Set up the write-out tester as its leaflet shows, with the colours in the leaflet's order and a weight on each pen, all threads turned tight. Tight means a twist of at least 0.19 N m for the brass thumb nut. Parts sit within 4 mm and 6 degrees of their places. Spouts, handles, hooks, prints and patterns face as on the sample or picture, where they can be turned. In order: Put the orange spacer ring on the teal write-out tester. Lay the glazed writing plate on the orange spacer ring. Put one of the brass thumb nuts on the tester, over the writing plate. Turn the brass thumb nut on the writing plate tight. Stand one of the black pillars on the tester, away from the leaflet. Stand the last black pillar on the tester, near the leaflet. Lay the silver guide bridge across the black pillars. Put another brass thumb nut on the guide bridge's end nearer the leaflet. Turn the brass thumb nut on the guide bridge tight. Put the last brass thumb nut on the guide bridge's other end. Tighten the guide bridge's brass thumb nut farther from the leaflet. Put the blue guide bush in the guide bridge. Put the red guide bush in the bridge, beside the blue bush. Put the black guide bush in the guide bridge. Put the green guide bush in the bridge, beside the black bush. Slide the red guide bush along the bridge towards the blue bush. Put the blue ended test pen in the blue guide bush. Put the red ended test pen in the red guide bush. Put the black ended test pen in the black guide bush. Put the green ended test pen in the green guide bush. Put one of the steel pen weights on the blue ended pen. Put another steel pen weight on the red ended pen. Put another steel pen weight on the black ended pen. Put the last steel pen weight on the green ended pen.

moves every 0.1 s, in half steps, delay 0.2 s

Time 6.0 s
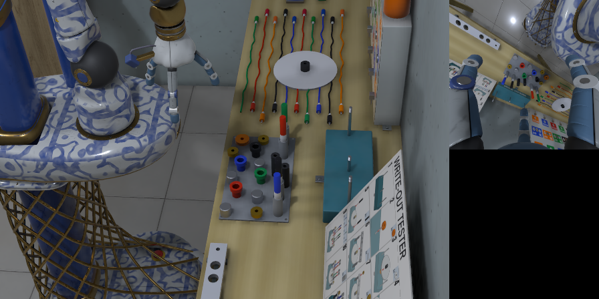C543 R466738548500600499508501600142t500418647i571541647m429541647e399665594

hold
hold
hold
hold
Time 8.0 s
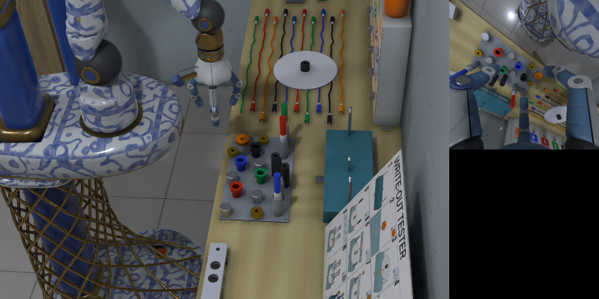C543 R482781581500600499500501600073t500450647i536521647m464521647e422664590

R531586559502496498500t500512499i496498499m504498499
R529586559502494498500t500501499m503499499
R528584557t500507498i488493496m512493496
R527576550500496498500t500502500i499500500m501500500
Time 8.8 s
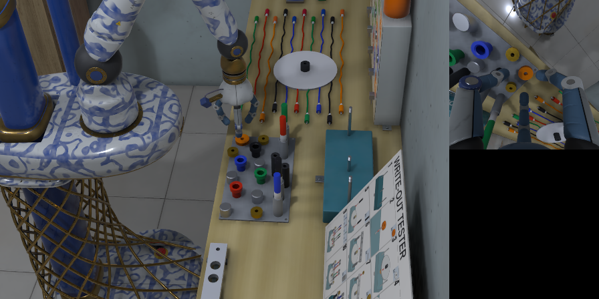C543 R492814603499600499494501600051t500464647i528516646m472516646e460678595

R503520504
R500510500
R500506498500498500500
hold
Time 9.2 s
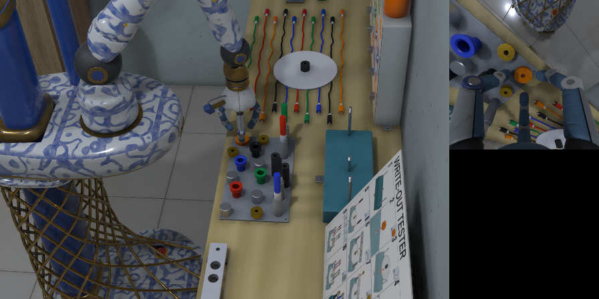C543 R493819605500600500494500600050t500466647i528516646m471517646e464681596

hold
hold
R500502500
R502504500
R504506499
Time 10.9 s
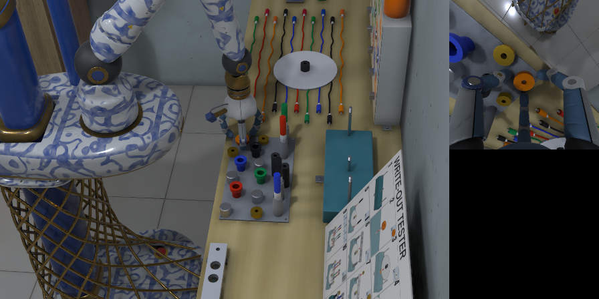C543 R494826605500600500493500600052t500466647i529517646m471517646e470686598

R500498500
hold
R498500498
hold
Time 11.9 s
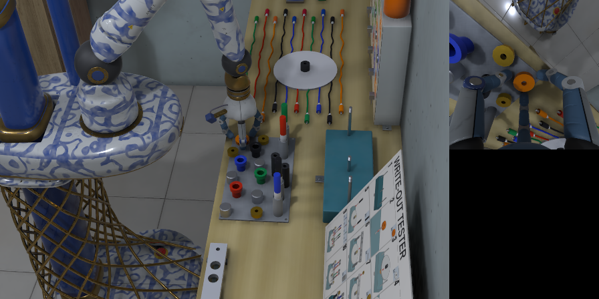C543 R494826605500600500493500600045t500470647i527516646m473515647e470686598

Rt500505500i497498500m505498500
Rt500505500i497498500m504498500
Rt500505500i497498500m504497500
Rt500499500i497498501m500499500
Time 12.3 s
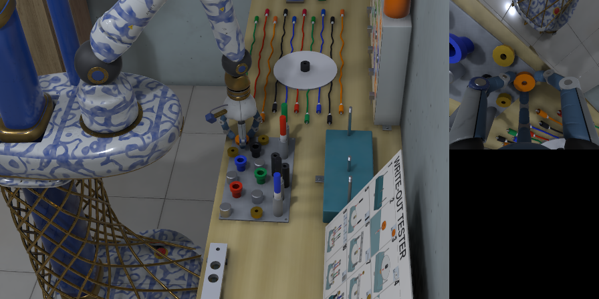C543 R494826605500600500493500600036t500476647i523513646m477514647e470686598

Rt500502499i499499500m502498499
Rt500508497i493496497m509495496
Rt500513495i487493494m515491493
Rt500515494i485491492m518490492
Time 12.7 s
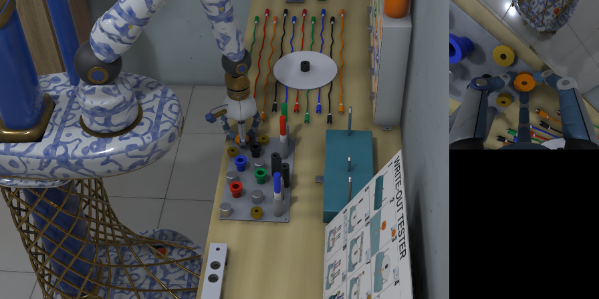C543 R494826605500600500493500600034t500476647i522513647m478513647e470686598

Rm517490492
Rt500513494
Rt500510496i490494496m512492495
Rt500509496i491494496m512493495
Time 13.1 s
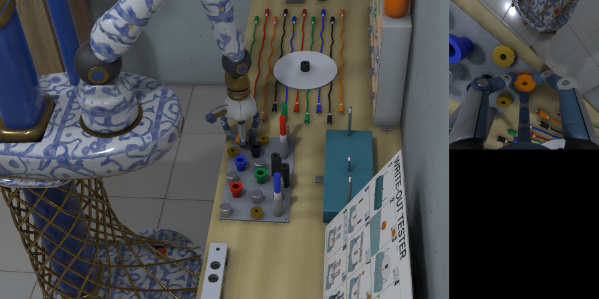C543 R494826604500600500493500600032t500478646i521512646m479513646e470686598

hold
hold
hold
hold
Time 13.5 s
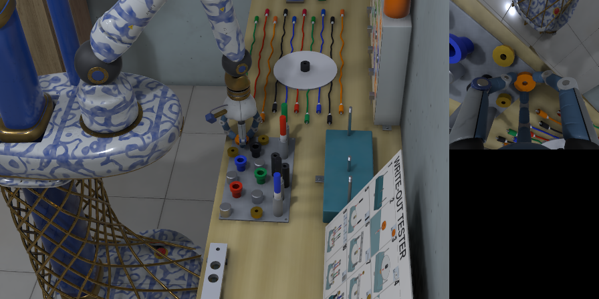C543 R494826604500600500493500600032t500478646i521512646m479513646e470686598

hold
R500486500502502500500
R502468500502504500500
R505442497500510500500
R511420494500514500500
R519408486500518500500i489493495m512492495
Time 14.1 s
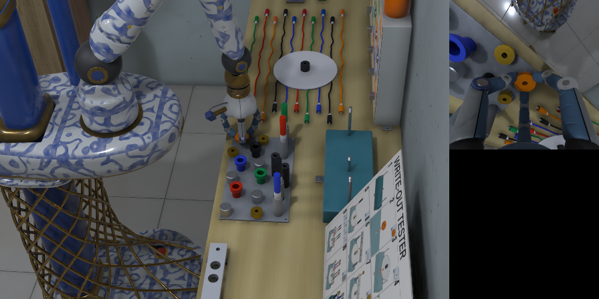C543 R494821604500600500496500600032t500478646i521512646m479513646e465682595

R532406477500520500500t500511496i487492494m514491494
R547410470500520502500t500512495i486491493m515490493
R560420463500518502500t500513495i485491493m516490493
R570434455500520500500m516490492
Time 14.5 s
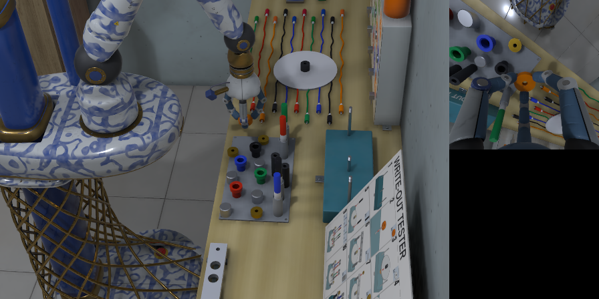C543 R499802601501600500509500600032t500478646i521512646m479513646e451673591

R577446449500520500500
R582458444500520500500
R586468441498520500500
R588474441498520500500
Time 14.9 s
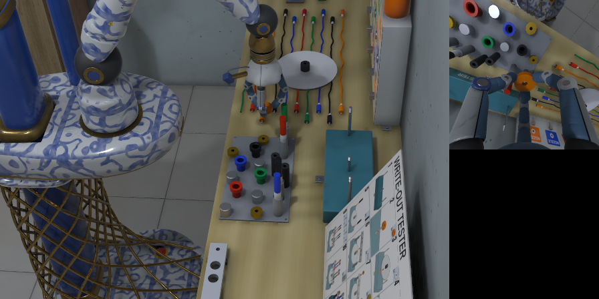C543 R514788591500600501523499597032t500478646i521512646m479512646e453674587

R588478443500518500500
R588484441500520500500
R588488441500520498500
R590494440498520498500
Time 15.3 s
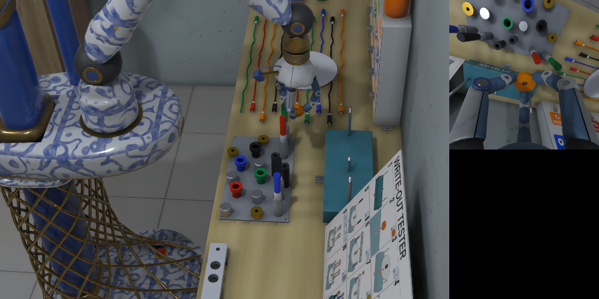C543 R533782578499600501537500593032t500478646i521512646m479512646e465682583

R588502441498520498500
R577522449500518498500
R563538458500516498500
R539546473500512498500
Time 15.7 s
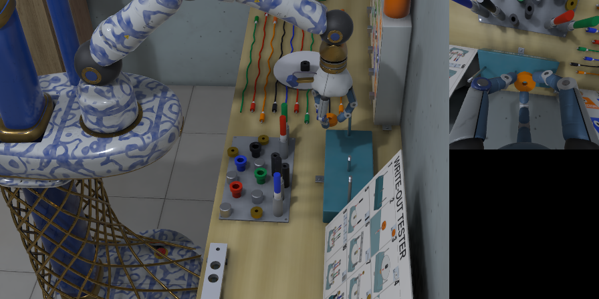C543 R552782566498600500551501586032t500478646i521512646m479512646e478696578

R520548488500508498500
R507536496t500511495i488492494m514492494
R502522500500502498500t500509497i491493496m511493496
R500512500
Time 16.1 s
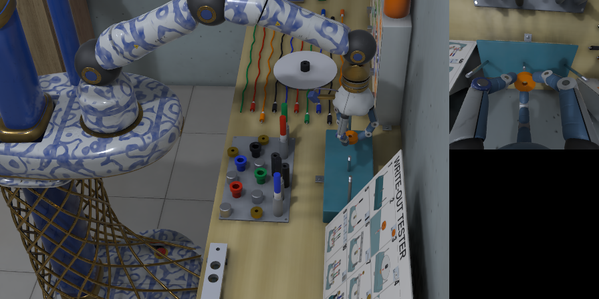C543 R559792561498600500557501582032t500478646i521512646m479512646e484705576

R498506500m512493495
Rt500510496i490494496
hold
hold
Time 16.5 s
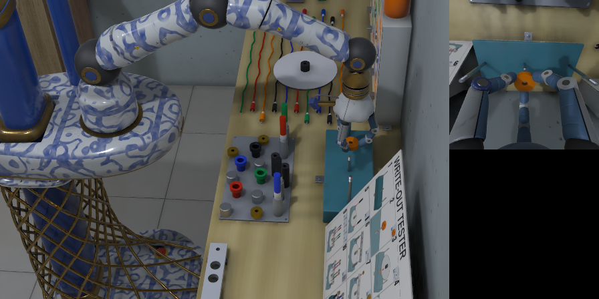C543 R559794561499600500558500582032t500477647i521512646m478513647e484706576

R500510502
R500520502
R502530500
R502532498
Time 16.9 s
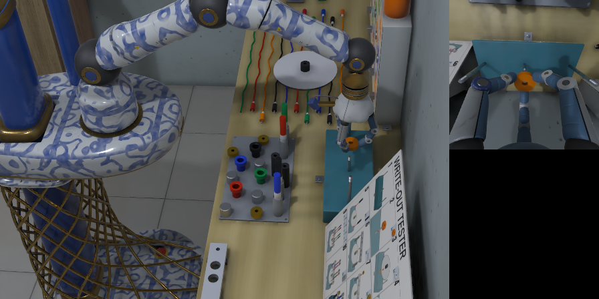C543 R559796561499600500558500582032t500477647i521512646m478513647e485706576

R500528498
R500518500
hold
hold
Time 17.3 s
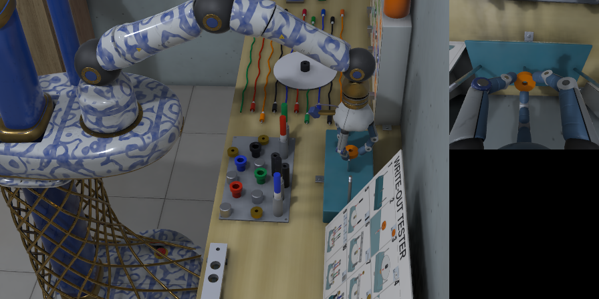C543 R559802561499600500558500582032t500477647i521512646m478513647e486709575

R500500500
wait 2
R500502500
R500506500
R500510500
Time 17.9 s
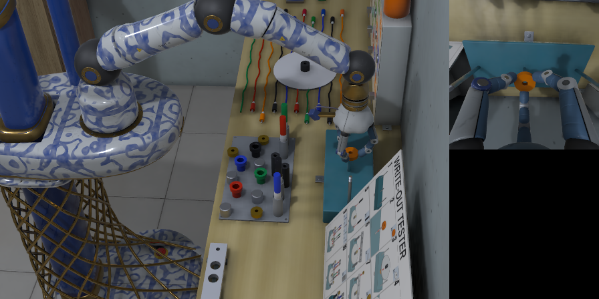C543 R559802561499600500558500582032t500477647i521512646m478513647e486709575

R500510500e504504509
R498510500e502502510
R500510500m511492495e501502504
Re500502500
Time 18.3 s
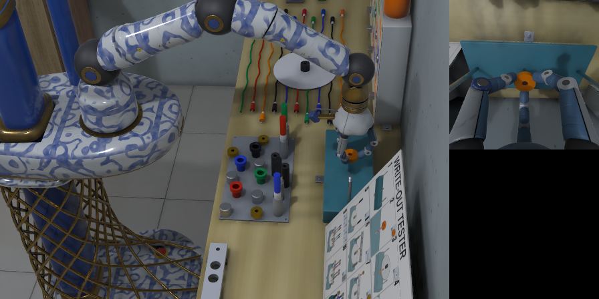C543 R559805561499600500558500582032t500478647i521512646m479513646e487710576

hold
Rm511493495
hold
R500502500
R500512500
R500526500
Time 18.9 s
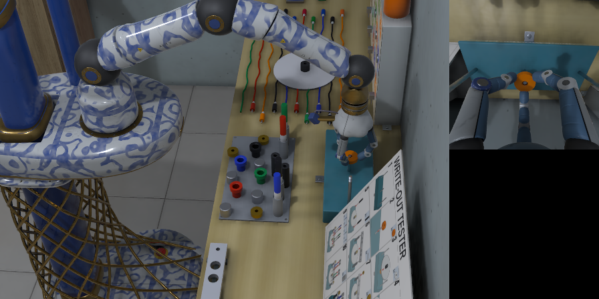C543 R559805561499600500558500582032t500478647i521512646m478513646e487711576

R500538500
R500544500
R500536500
R500524500
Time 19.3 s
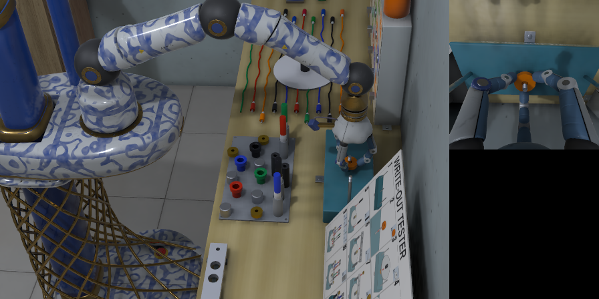C543 R559813561499600500558500582032t500478647i521512646m478513646e489714576

hold
R500502500
Rt500511496i488493495m513492495
Rt500510496i489493495m512492495
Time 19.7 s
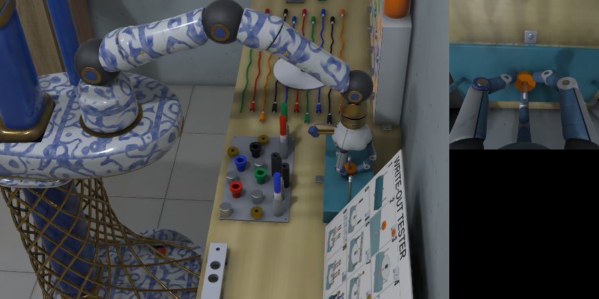C543 R559816561499600500558500582032t500478647i521512646m479512646e489716576

Rt500508497i491494496m509494496
Rt500503499i497498499m503498499
Rt500499500i501500500m499500500
Rt500499500i501501500m499501500
Rt500498500i501501500m498501500
Rt500498500i502501500m498501500
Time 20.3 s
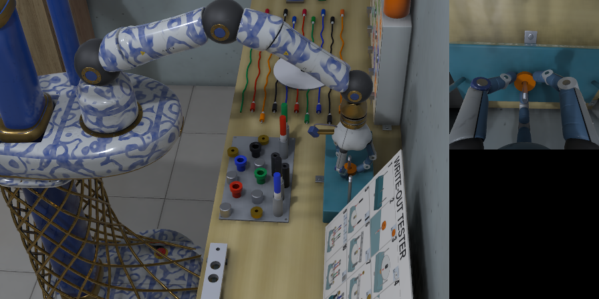C543 R559816561499600500558500582035t500476647i523513646m477513646e489716576

Rt500492500i505503500m495503500
Rt500491500i505503500m493504501
Rt500491500i503502500m492504501
hold
Rt500500499m494503501
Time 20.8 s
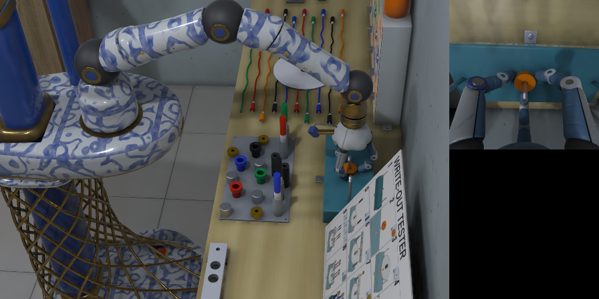C543 R559816561499600500558500582047t500468647i528516646m474515646e489716576

Rt500502500
Rt500503500
Rm496502501
hold
Rm497502501
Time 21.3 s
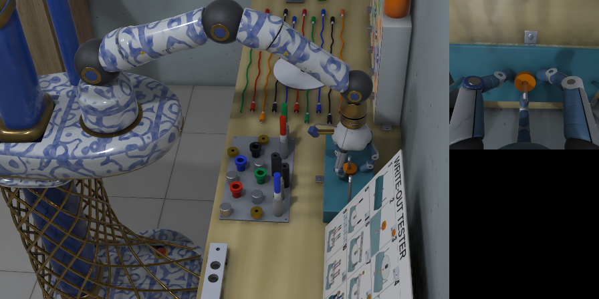C543 R559816561499600500558500582050t500468646i528516646m470517646e489716576

hold
R500498500
R500486500
R500468500t500502500i498499500m501500500
R500440500t500503500i497498500m504497500
R498416502m505497499
R497402517498500500500m505497500
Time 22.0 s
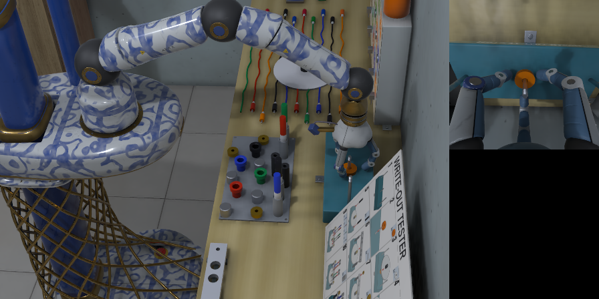C543 R559811561499600500558500582049t500469646i527516646m469518647e488712576

R495404536t500502500i498499500m503499500
R493424563500500500500t500505499i493496498m506496498
R489448586t500501500i499500500m501499500
R487476603t500498501i502501501
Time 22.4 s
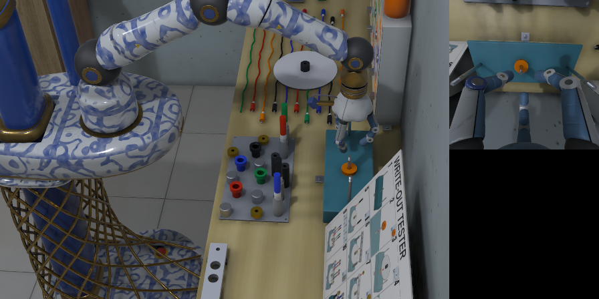C543 R559791566500600499558501582041t500472646i524514646m474515647e483701581

R484496610t500497501
R484510610
R486518609500500500500
R486522609
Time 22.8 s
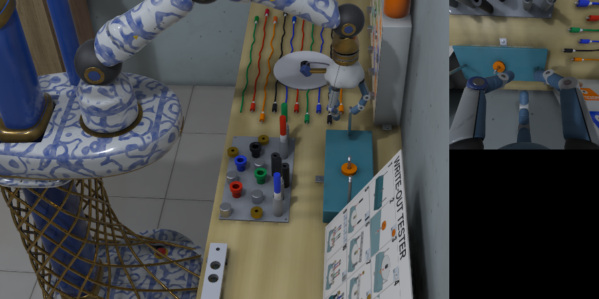C543 R556787588500600500558500582041t500472647i524514647m475514646e479696591

R486524607
R484524608
R484524608
R486524607
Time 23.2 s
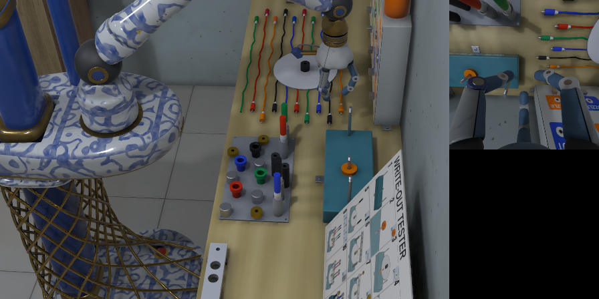C543 R552792612500600499558501581041t500471647i525514647m475514647e479697602

R486524607
R486524607
R486524607500500498500
R486526607
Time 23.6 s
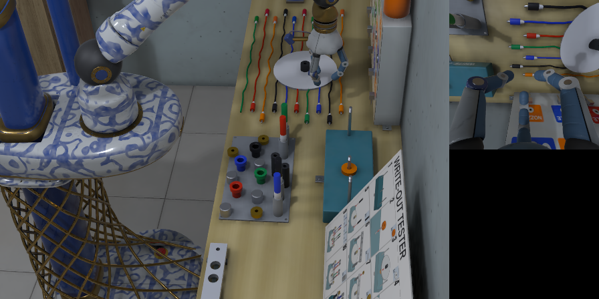C543 R549797635500600500558501581041t500471647i525514647m475514647e480701613

R486526607
R486528607
R485530605
R487532595
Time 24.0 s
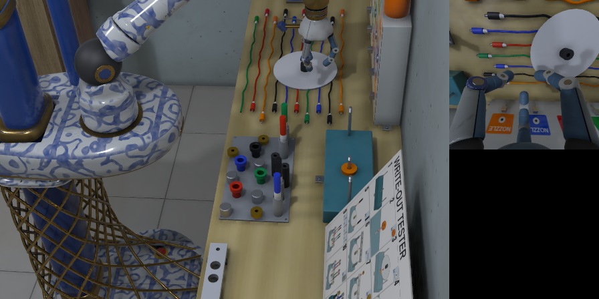C543 R546803658500600499558501581041t500471647i525514647m475514647e480710626

R490534580
R492536559
R496536538
R497530517
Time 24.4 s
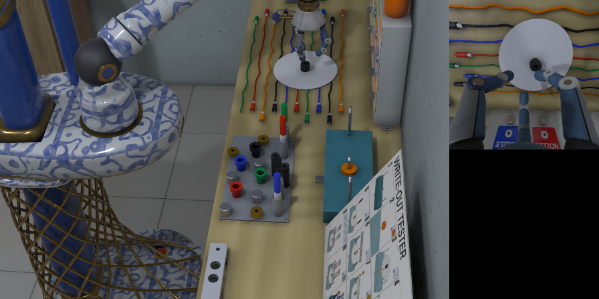C543 R543810677500600499558501581041t500471647i525514647m475514647e480722635

R499520504
R500510500
R500506500
hold
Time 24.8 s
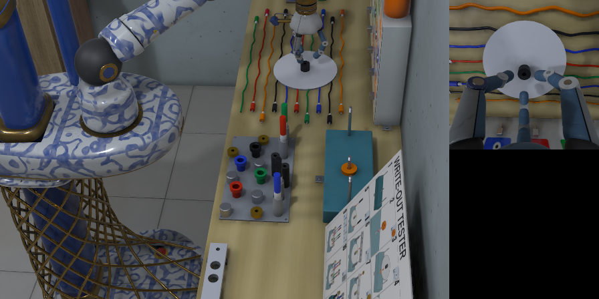C543 R543816681500600499558501581041t500471647i525514647m475514647e480726637

hold
hold
R500502498
R500506498
R500508498502500498500
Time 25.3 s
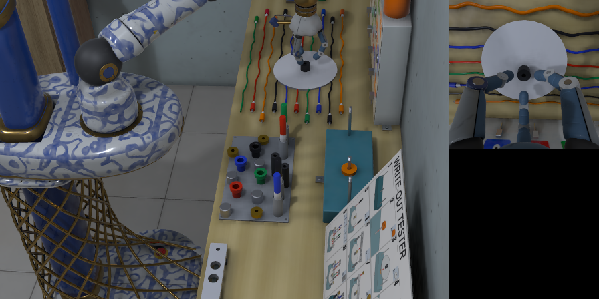C543 R543816681500600500558500581041t500471647i525514647m475514647e480726637

R498510498
R498510498500500500500
R500510500
R500510500
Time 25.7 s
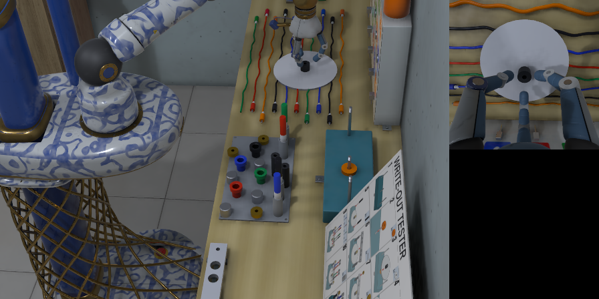C543 R542818681501600500558499581041t500471647i525514647m475514647e480726637

R500510500
R500510500
R500510500
R500510500
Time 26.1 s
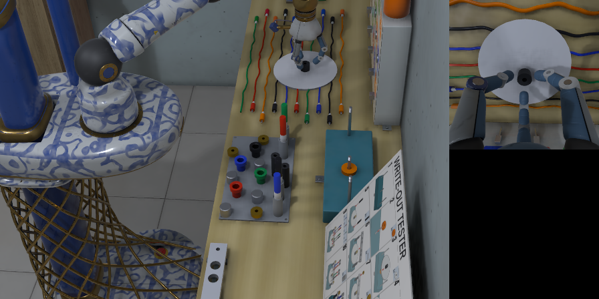C543 R542821681501600500558500581041t500471647i525514647m475514647e481728637

R500510500
R500510500
R500510498
R500510498
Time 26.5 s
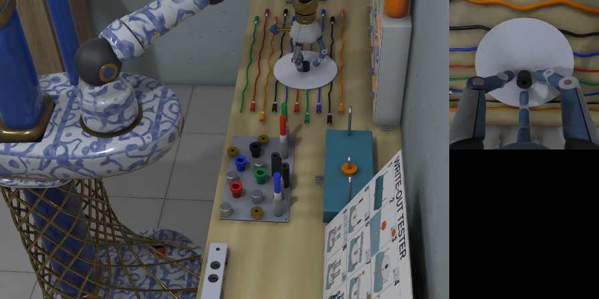C543 R543823681501600500558500581041t500471647i525514647m475514647e481729637

R500510500
R500506500
R500502500
hold
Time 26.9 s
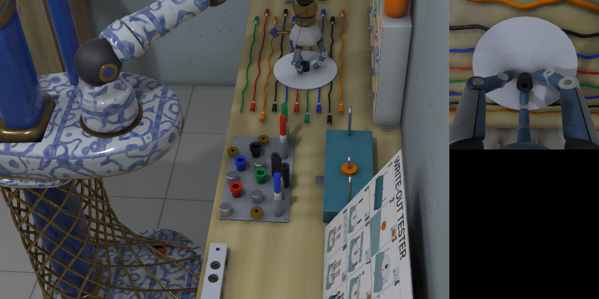C543 R543825681501600500558500581041t500471647i525514647m475514647e481731637

R500500500t500503500i497498500m502499500
Rt500506500i495497500m504498500
Rm504498500
Rt500506500i495497500m504498500
Rt500506500i495497500m504498500
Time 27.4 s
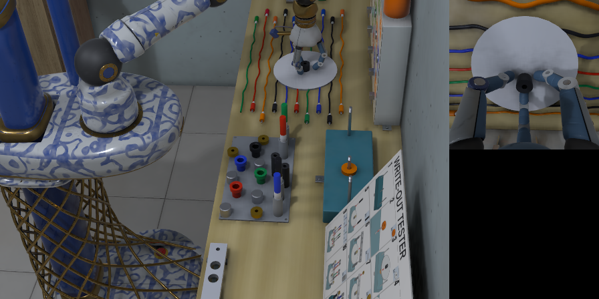C543 R543825681501600500558500581035t500475647i522512647m477513647e481731637

Rt500506500i495497500m504498500
Rt500501500i499500500m504498500
Rm504497500
Rt500502499i498498499m501500500
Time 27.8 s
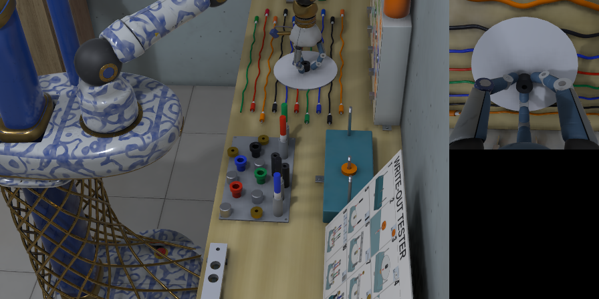C543 R543825681501600500558499581025t500481647i518511647m481511647e481731637

Rt500513495i485491493m512493494
Rt500521490i476486486m521488487
Rt500521489i475485484m523487485
hold
Rt500519490m522487486
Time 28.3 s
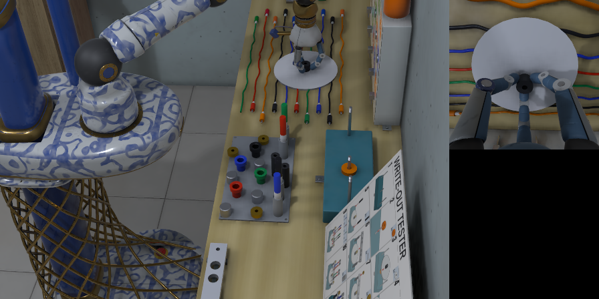C543 R543825681501600500558500581021t500483646i516510647m484510646e481731637

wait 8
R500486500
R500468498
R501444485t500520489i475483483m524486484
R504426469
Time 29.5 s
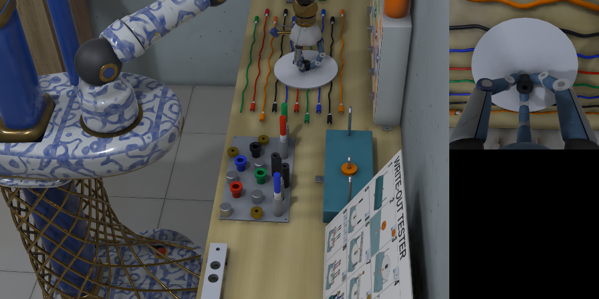C543 R543822681501600500558499581021t500483647i516510647m484510646e481729637

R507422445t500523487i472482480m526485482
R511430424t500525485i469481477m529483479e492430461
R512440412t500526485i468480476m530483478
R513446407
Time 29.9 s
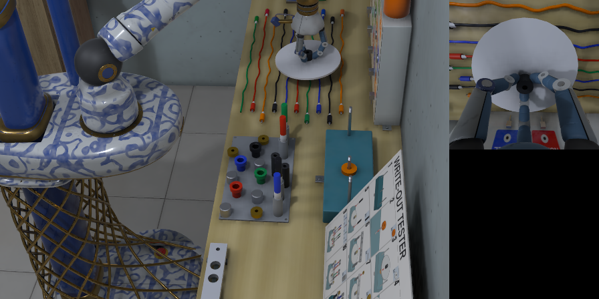C543 R544808670501600500558499581021t500483646i516510647m484510646e479714630

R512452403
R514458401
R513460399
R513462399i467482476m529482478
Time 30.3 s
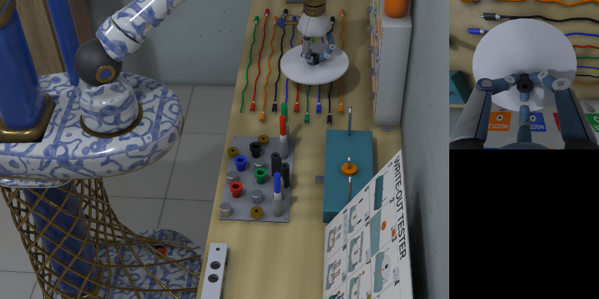C543 R547797649501600500558499581020t500483646i517509647m484510646e478703619

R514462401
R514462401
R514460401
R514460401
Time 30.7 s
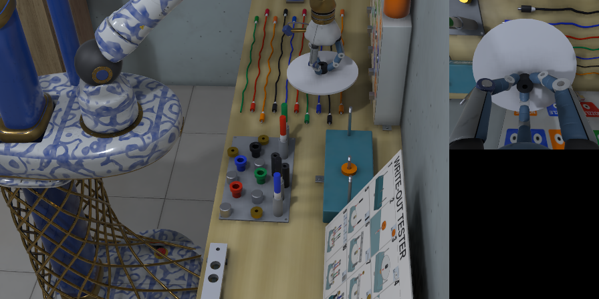C543 R550790628501600500558499581020t500483646i517509647m484510646e477696608

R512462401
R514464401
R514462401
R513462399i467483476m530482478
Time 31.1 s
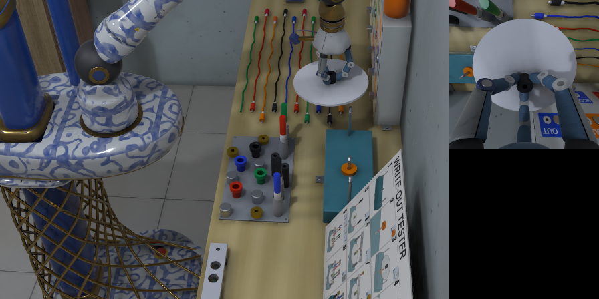C543 R553782606501600500558499581020t500483646i517509647m484510646e476693598

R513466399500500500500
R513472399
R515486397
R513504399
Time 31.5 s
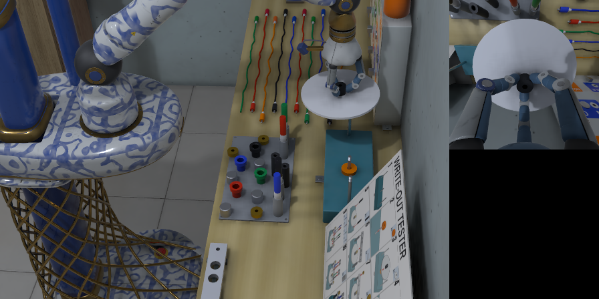C543 R556775585501600500558499582020t500483646i516510647m484510646e477693588

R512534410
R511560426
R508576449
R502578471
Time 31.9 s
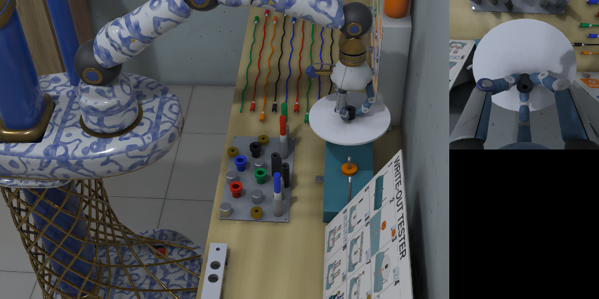C543 R559781565501600500558499582020t500483646i516510647m484510646e481700579

R499568488
R499556496
R500536500
R500520500
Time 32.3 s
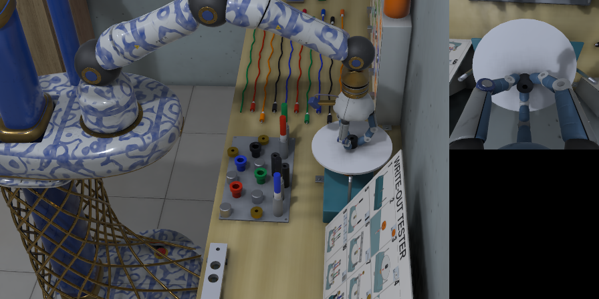C543 R560796561501600500558500582020t500483646i516510647m484510646e485706576

R498508500
R498504500
hold
R500500500
